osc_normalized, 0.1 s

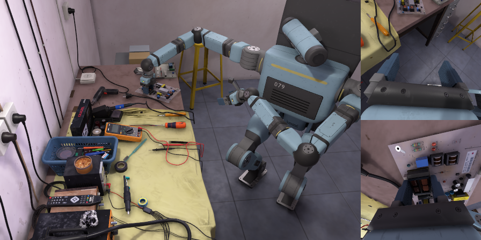R 364 -786 23, 0 0 -100, -98 -18 0, 43. L 263 -296 131, -9 -84 -53, -99 10 0, 90. Camera 1472 334 1065, -61 -47 -63, -63 78 2

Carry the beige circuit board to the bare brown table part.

[-0.002, 0.000, -0.003, 0.000, 0.000, 0.000, -0.18, -0.001, 0.000, 0.000, 0.000, 0.000, 0.000, -0.92]
